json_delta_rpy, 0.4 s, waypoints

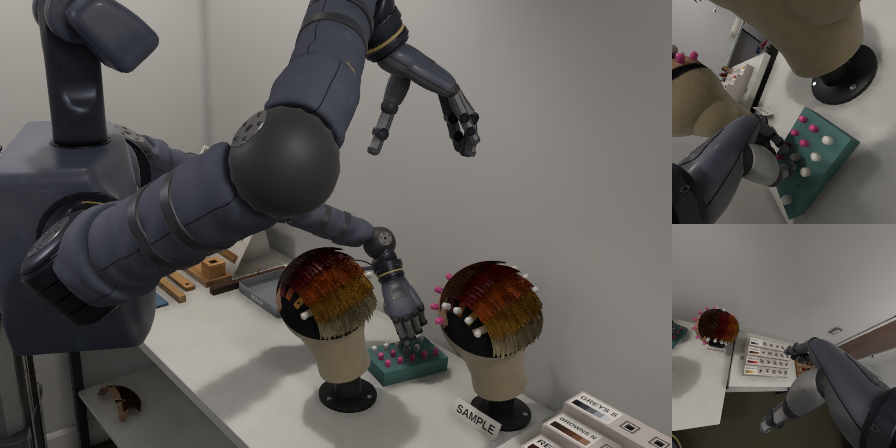R 487 -148 618, 0 0 -100, 100 0 0, 96, tips 15 -12 123, 21 106 124, 4 106 125, -13 107 122, -28 104 102. L 639 280 64, 29 -1 -96, 3 100 0, 7, tips 15 -31 125, 15 -62 125, 6 -44 74, -10 -40 66, -22 -39 60. Base. Camera 189 -1001 849, 20 91 -36, 98 -21 3

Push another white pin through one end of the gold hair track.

{"right": {"position": {"x": 0.3, "y": -0.3, "z": 0.1}}, "left": {"position": {"x": -0.1, "y": -0.5, "z": -12.9}, "grip": 0.06, "thumb": {"thumb_x": 0.2, "thumb_y": 0.0, "thumb_z": 0.0}, "index": {"index_x": 0.5, "index_y": 1.1, "index_z": -0.1}, "middle": {"middle_x": 0.1, "middle_y": 0.3, "middle_z": -0.2}, "ring": {"ring_x": -0.1, "ring_y": -0.2, "ring_z": -0.7}, "little": {"little_x": 0.3, "little_y": 0.0, "little_z": 0.1}}, "base": {"forward": -0.2, "left": 0.0, "turn_left": 0.0}}
